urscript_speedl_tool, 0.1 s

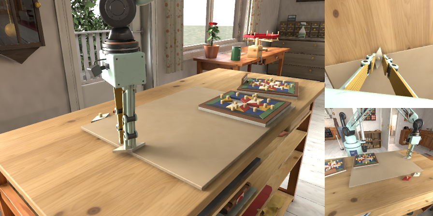R -104 321 631, 0 100 0, -47 0 88, 28. Camera 1198, -1 35 94, 100 2 0

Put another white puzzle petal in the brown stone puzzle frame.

speedl(in_tool([0.001, 0.000, 0.003, 0.00, 0.00, 0.00]), a=5)
rq_move(215)
